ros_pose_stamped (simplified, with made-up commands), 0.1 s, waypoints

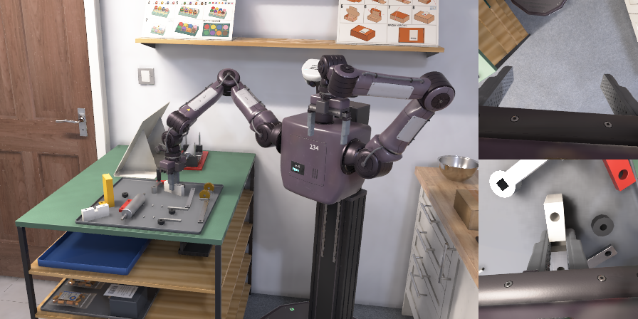R 334 -517 34, -1 0 -100, -99 -17 0, 17. L 259 164 384, 0 0 -100, 0 100 0, 110. Base. Camera 1413 961 779, -66 -67 -33, -72 70 2
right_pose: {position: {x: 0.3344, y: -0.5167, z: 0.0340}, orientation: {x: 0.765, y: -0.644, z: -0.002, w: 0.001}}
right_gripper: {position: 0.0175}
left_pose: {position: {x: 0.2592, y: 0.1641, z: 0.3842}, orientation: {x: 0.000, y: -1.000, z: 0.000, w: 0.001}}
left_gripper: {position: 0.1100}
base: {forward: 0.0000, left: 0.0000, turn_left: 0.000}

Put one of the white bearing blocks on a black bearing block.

right_pose: {position: {x: 0.3323, y: -0.5195, z: 0.0546}, orientation: {x: 0.762, y: -0.647, z: 0.001, w: -0.001}}
right_gripper: {position: 0.0003}
left_pose: {position: {x: 0.2591, y: 0.1644, z: 0.3842}, orientation: {x: 0.000, y: -1.000, z: 0.000, w: 0.001}}
base: {forward: 0.0002, left: -0.0002, turn_left: 0.000}
